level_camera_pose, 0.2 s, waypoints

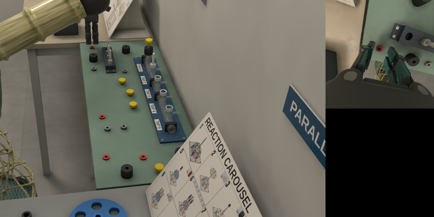R -250 830 1670, 0 100 -1, 20 -1 -98, 36. Camera 881, 4 58 82, 100 -7 0
R438707668500600499520499402036

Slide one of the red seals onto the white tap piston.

R438708668500600500520500402036
